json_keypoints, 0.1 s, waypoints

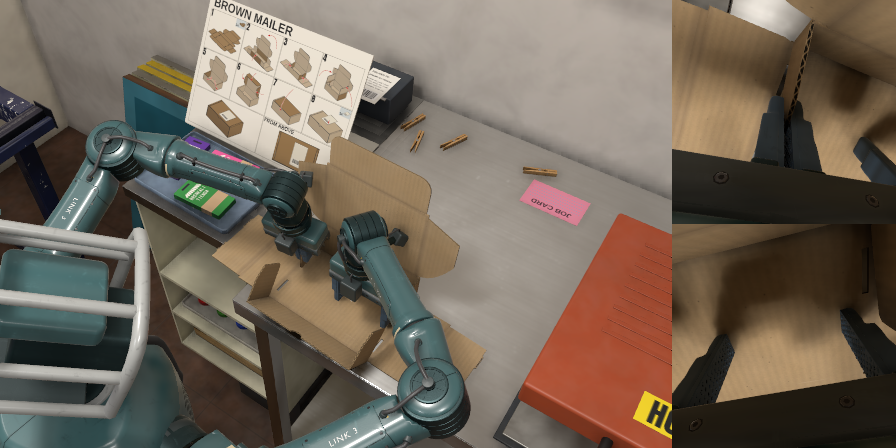R 480 -120 15, 2 0 -100, 6 -100 0, 91. L 488 28 44, 22 5 -97, 19 -98 -1, 3. Base. Camera -92 -545 1041, 51 43 -75, 64 -77 0
{"right": {"points": [478.4, -119.8, 134.8, 476.9, -64.4, 14.8, 483.7, -175.1, 14.8]}, "left": {"points": [461.5, 21.6, 161.2, 489.9, 16.3, 44.1, 485.4, 38.9, 44.3]}, "base": [0.0, 0.0, 0.000]}

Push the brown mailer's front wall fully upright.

{"right": {"points": [458.7, -123.8, 164.8, 455.8, -73.8, 44.3, 461.4, -176.3, 45.3]}, "left": {"points": [469.6, 13.8, 137.9, 499.1, 11.0, 21.0, 491.3, 33.7, 20.9]}, "base": [0.3, -0.4, 0.000]}
